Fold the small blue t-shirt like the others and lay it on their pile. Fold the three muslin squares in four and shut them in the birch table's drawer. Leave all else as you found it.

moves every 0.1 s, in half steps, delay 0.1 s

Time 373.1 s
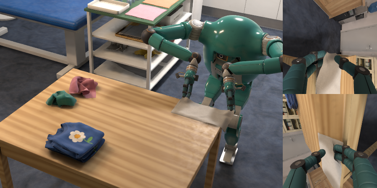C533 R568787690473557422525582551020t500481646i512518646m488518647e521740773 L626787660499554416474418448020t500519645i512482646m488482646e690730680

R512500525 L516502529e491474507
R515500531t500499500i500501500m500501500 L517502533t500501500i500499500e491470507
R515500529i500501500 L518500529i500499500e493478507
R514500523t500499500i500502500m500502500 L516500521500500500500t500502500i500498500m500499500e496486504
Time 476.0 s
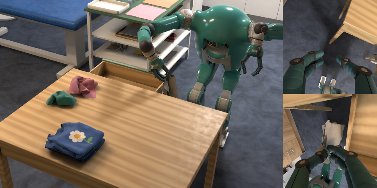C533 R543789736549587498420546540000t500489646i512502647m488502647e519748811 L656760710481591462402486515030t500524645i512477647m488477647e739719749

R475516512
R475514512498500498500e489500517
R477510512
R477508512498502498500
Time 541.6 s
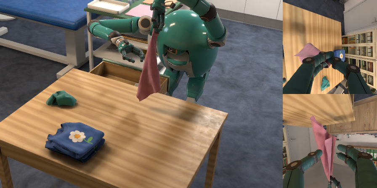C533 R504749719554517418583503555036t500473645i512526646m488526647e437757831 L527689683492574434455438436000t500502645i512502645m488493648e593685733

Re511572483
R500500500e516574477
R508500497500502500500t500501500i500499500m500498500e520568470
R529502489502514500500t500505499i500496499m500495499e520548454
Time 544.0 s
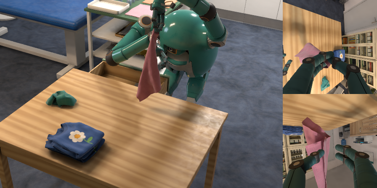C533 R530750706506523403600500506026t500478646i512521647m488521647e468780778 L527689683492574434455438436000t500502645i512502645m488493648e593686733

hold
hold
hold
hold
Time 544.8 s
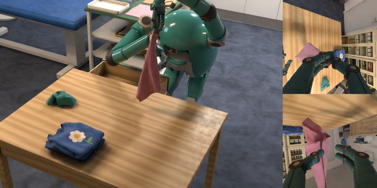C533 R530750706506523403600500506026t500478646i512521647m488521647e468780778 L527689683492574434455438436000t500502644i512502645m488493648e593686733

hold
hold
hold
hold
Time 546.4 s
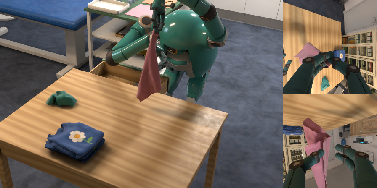C533 R530750706506523403600500506026t500478646i512521647m488521647e468780778 L527689683492574434455438436000t500502644i512502645m488493648e593686733

hold
hold
hold
hold
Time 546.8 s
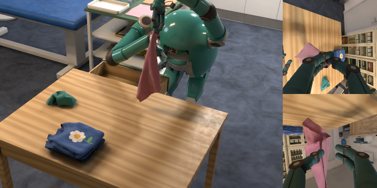C533 R530750706506523403600500506026t500478646i512521647m488521647e468780778 L527689683492574434455438436000t500502644i512502645m488493648e593686733

hold
hold
hold
hold
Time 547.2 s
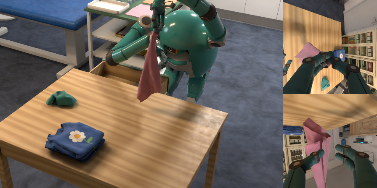C533 R530750706506523403600500506026t500478646i512521647m488521647e468780778 L527689683492574434455438436000t500502644i512502645m488493648e593686733

hold
hold
hold
hold
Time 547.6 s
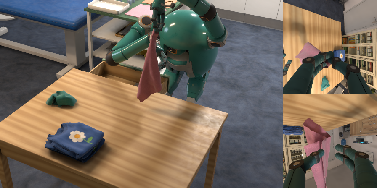C533 R530750706506523403600500506026t500478646i512521647m488521647e468780778 L527689683492574434455438436000t500502644i512502645m488493648e593686733

hold
hold
hold
hold
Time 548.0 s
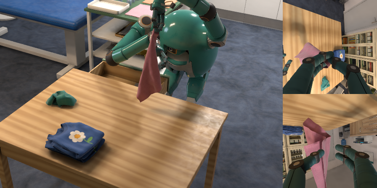C533 R530750706506523403600500506026t500478646i512521647m488521647e468780778 L527689683492574434455438436000t500502644i512502645m488493648e593686733

hold
hold
hold
hold
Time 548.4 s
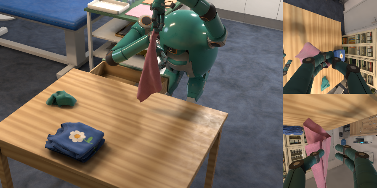C533 R530750706506523403600500506026t500478646i512521647m488521647e468780778 L527689683492574434455438436000t500502644i512502645m488493648e593686733

hold
hold
hold
hold
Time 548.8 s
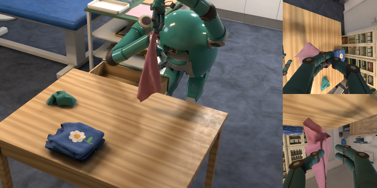C533 R530750706506523403600500506026t500478646i512521647m488521647e468780778 L527689683492574434455438436000t500502644i512502645m488493648e593686733

hold
hold
hold
hold
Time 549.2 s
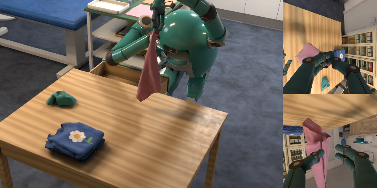C533 R530750706506523403600500506026t500478646i512521647m488521647e468780778 L527689683492574434455438436000t500502644i512502645m488493648e593686733

hold
hold
hold
hold
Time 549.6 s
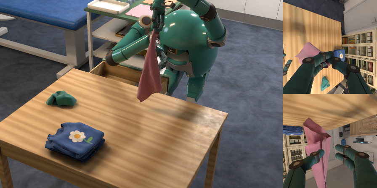C533 R530750706506523403600500506026t500478646i512521647m488521647e468780778 L527689683492574434455438436000t500502644i512502645m488493648e593686733

hold
hold
hold
hold
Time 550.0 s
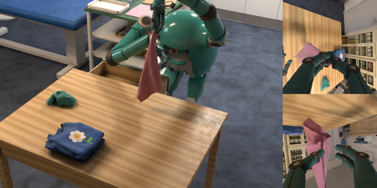C533 R530750706506523403600500506026t500478646i512521647m488521647e468780778 L527689683492574434455438436000t500502644i512502645m488493648e593686733

hold
hold
hold
hold
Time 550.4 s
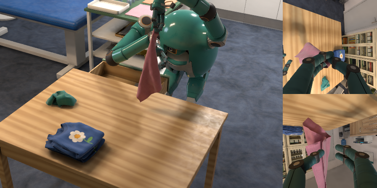C533 R530750706506523403600500506026t500478646i512521647m488521647e468780778 L527689683492574434455438436000t500502644i512502645m488493648e593686733

hold
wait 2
R494502497
R485504493t500501500i500498500m500499500
R477506490t500505499i500496499m500497499
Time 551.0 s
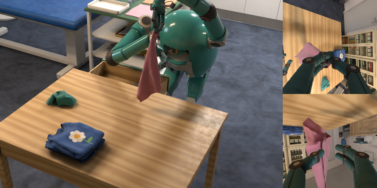C533 R529751706506523403600500506026t500478646i512521647m488521647e468781779 L527689683492574434455438436000t500502644i512502645m488493648e593686733

R475506486t500501500i500499500m500499500
R480506482t500501500m500499500
R486508481t500499500
R492508481
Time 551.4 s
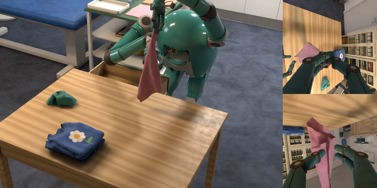C533 R525752703506524403600500506022t500480645i512519647m488519646e465782782 L527689683492574434455438436000t500502644i512502645m488493648e593686733

R496506478
R500504478e502494496
R504504480
R507502483
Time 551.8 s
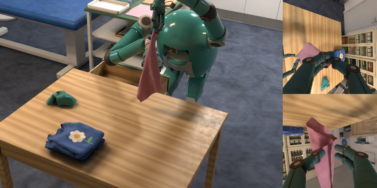C533 R524753699506524403600500506023t500480645i512519647m488519646e466782781 L527689683492574434455438436000t500502644i512502645m488493648e593686733

R507504487
R505502494
R502500498
hold
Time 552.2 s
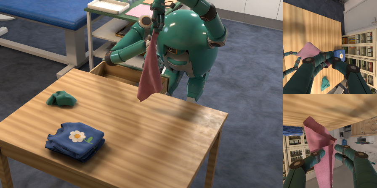C533 R525754696506523403600500506023t500480645i512519647m488519646e467782780 L527689683492574434455438436000t500502644i512502645m488493648e593686733

hold
hold
hold
hold
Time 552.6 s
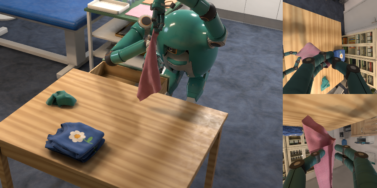C533 R525754696506523403600500506023t500480645i512519647m488519646e467782780 L527689683492574434455438436000t500502644i512502645m488493648e593686733

hold
hold
hold
R502500500i500498499
R504500500t500504499i500496499m500497499
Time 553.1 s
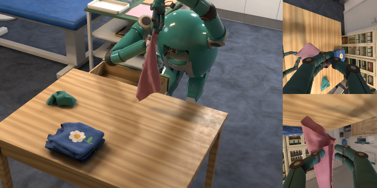C533 R525754696506523403600500506022t500480645i512519647m488519646e467782780 L527689683492574434455438436000t500502644i512502645m488493648e593686733

R504500500t500503500i500496500m500497500
R504500500t500504500i500496500m500496500
R504500500t500503501i500496501m500497501
R504500500t500504500i500495500m500496500
